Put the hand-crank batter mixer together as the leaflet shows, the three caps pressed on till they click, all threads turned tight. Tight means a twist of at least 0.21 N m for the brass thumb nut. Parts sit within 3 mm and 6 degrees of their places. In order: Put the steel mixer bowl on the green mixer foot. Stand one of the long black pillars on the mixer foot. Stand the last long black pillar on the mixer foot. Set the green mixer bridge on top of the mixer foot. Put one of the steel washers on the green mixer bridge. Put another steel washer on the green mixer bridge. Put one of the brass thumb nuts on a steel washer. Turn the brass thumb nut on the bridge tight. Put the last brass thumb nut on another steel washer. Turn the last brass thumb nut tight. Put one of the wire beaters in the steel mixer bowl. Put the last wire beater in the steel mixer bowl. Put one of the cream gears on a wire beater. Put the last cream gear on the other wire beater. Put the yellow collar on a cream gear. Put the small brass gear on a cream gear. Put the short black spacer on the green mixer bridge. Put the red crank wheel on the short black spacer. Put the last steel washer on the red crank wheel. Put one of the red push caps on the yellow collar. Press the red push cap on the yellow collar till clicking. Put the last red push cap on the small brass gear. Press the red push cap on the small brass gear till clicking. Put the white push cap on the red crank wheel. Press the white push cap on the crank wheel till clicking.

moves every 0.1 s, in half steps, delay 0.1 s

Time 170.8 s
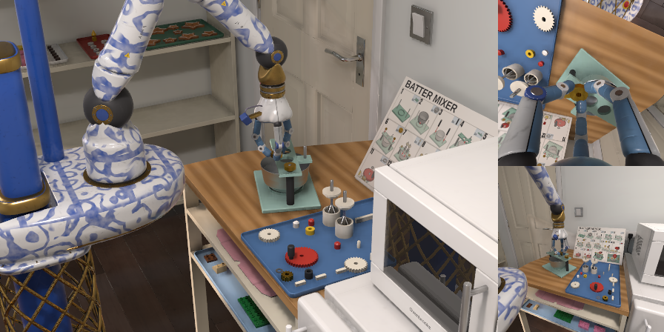C527 R505698660500600499473500596022t500480646i513507646m481512646e448580639

R506484565500422500500
R506484567500422500500
R506484567502424500500
R507484571502424500500
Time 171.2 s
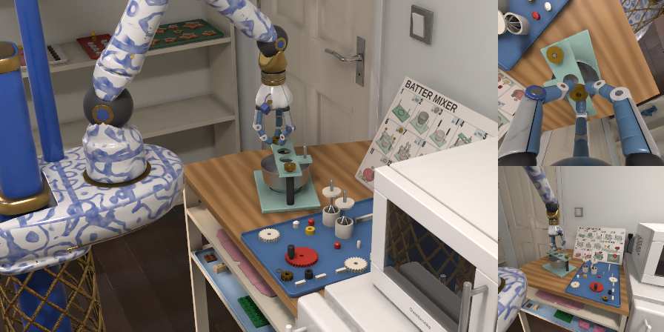C527 R506694673500600499425500567022t500480646i513507646m481511646e451582641

R507484577500424500500
R508484583500424500500
R508490585500430500500
R506502581500438500500
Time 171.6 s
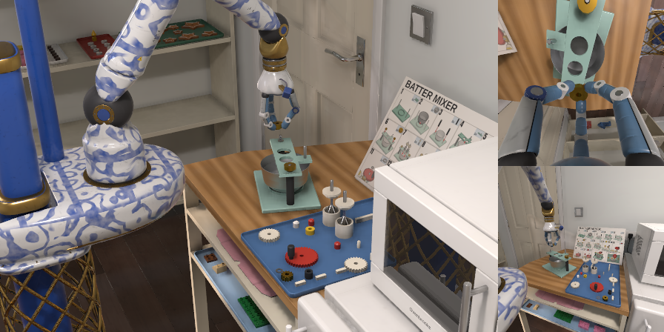C527 R507691689500600499402500517022t500480646i513507646m481511646e456585644

R504520559502454500500
R503534534502470500500
R501532512
R500522502500496498500
